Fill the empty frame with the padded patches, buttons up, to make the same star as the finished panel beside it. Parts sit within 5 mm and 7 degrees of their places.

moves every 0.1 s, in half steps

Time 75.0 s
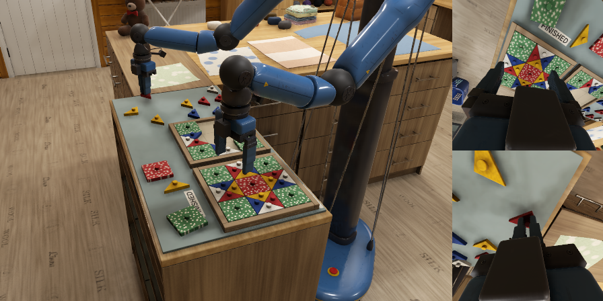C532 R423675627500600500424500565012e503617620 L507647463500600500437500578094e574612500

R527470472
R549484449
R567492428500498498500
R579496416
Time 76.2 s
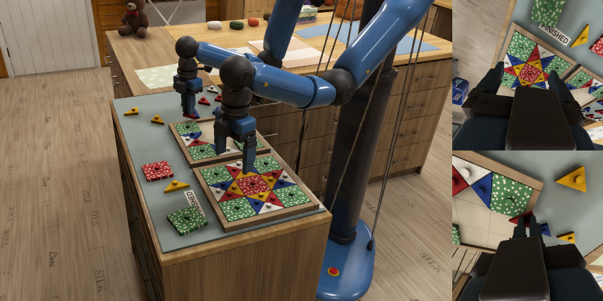C532 R470672577500600500421500562012e541636606 L507647463500600500437500578094e574612500

R584500409500498498500
R584500409500496498500
R585500407
R587502407
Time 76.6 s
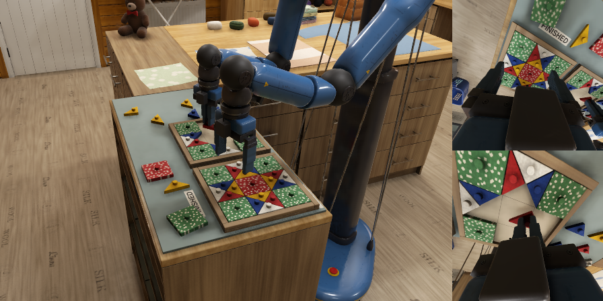C532 R491672555500600501420499560012e548637604 L507647463500600500437500578094e574612500

R584502411498498500500
R579500416
R563500429498498498500
R541500452
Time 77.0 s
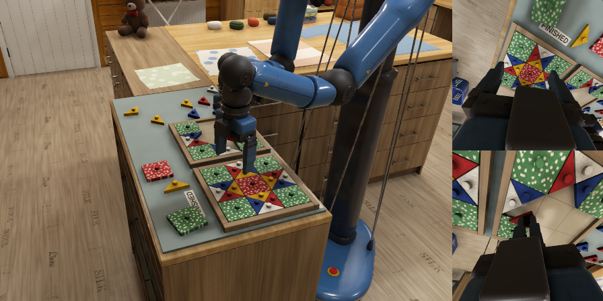C532 R506672538500600501419500559012e551637600 L507647463500600500437500578094e574612500

R522500475
R508500491
hold
hold
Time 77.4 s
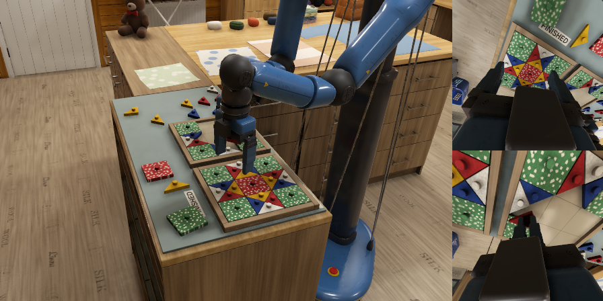C532 R508672536501600500419501559012e551637599 L507647463500600500437500578094e574612500

hold
hold
R500514500
R500528500500498502500
R500530502
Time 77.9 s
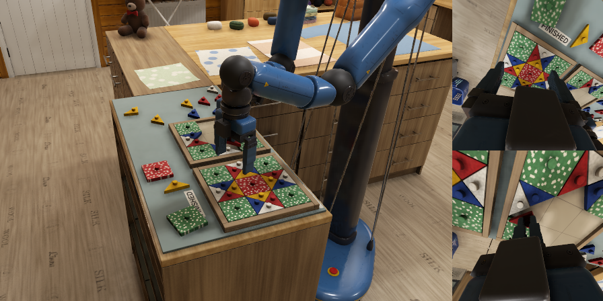C532 R508675536500600500419500558012e551637600 L507647463500600500437500578094e574612500

R502522500
R502516498
R505510497
R503508496
